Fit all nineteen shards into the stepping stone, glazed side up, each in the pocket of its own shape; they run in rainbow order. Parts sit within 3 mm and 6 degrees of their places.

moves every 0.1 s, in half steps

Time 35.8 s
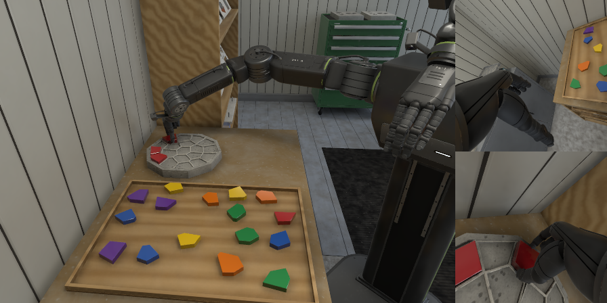C530 R447632508501600499460501592026t512512604i513565605m505538553r492535548l482534543e531564504 L572558363500600500577500563081t513510603i518411604m503410605r489410602l476412586e659505338

R510498499
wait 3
Rt501511499i501489499r500501499l500501499
Rt500504500i500496500l500501500
Rt500499500i500501500r500499500l500500501
R508494500t500499500i500501500r500499501l500499501
R508484500t500498500i500502500
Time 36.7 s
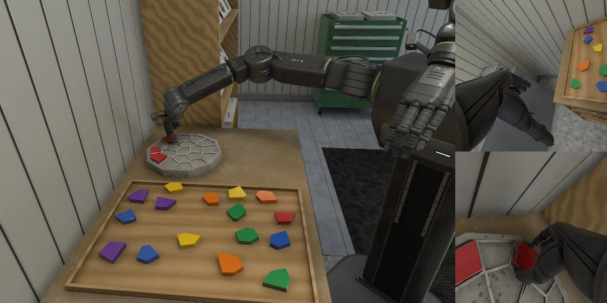C530 R447632508501600499460501592029t512511605i512567606m505538553r492534548l481534544e531564504 L572558363500600500577500563081t513510603i518411604m503410605r489410602l476412586e659505338

R510472499t500498500i500502500
R511462501t500495500i500506500m500500501r500500501
R511458501t500494500i500507500m500499505r500500503l501499502
R509466501502500501500i500505500m500499506l501498503
Rm500499506l501499504
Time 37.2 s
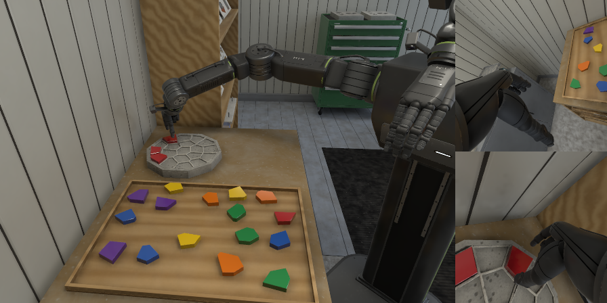C530 R447626508501600500460501592037t512505605i512573606m505537557r492534550l482533546e532563506 L572558363500600500577500563081t513510603i518411604m503410605r489410602l476412586e659505338

R508490500t501500500m500500505r500501503l500500503
Rr500500503
hold
Rl500500502
Rr500500501
Rr500500501
R510494499 L504496499
R510484499r500499501e487492477 L504486499e473482506
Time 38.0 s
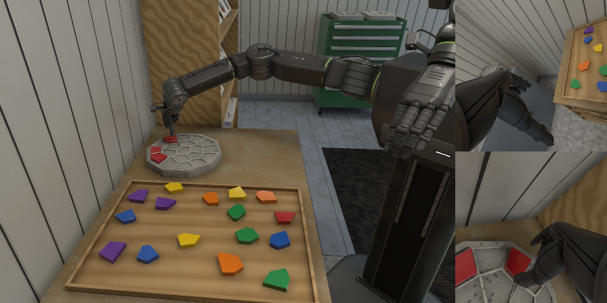C530 R447625508500600500460500592037t513505605i512574606m505537562r492534555l482533550e532563506 L572558363500600500577500563081t513510603i518411604m503410605r489410602l476412586e659505338

R511466501e485476477 L504468501e473464506
R511448501e485458477 L506450500e473448506
R511434501e487448477 L506436500e475442508
R509432501e484446476 L506436498e475442508
R508438500e484448474 L504442499e473444508
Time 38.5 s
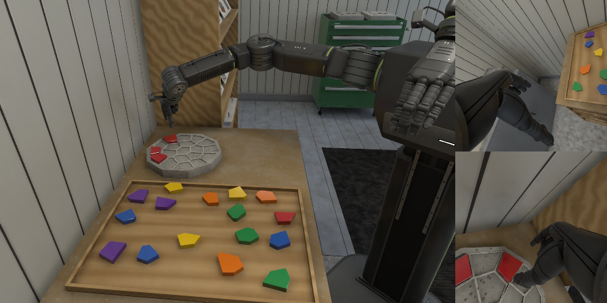C530 R448614508500600500460500591037t513505605i512574606m505537562r492534555l482533550e533554507 L572548363500600500577500564081t513510603i518411604m503410605r489410602l476412586e660497338

R508444500e484450474 L504446499e471446507
R508448500e484450474 L504448499e471446507
R511448501e484450474 L504450499e471444507
R511448501e484450474 L504452499e471444507
R511456501e483452472 L506460500e469444507
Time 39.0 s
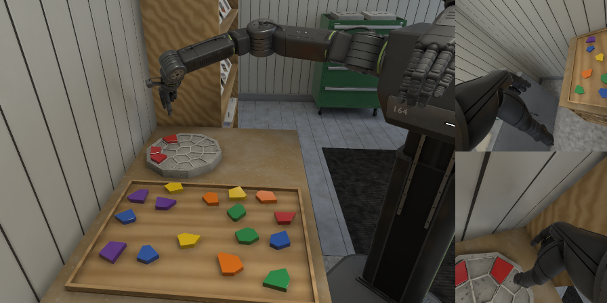C530 R447603508500600500460500592037t513505605i512574606m505537562r492534555l482533550e533543507 L572537363500600500577500563081t513510603i518411604m503410605r489410602l476412586e660486338

Re480466470 L506474500e468458506
hold
L504498499
R508496500
hold
